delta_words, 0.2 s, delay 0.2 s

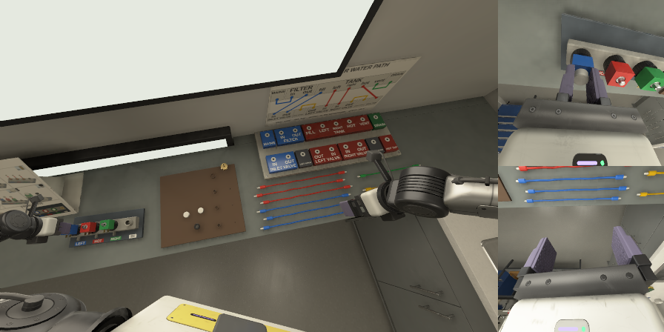R 307 506 93, -4 100 8, 94 1 33, 94. L -691 729 35, 0 100 1, 99 0 13, 23. Base. Head 12 69. Camera 837, 0 93 36, 100 0 0

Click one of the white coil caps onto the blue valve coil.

R right 0 L right 2 down 11 near 1 close 22 B500500500
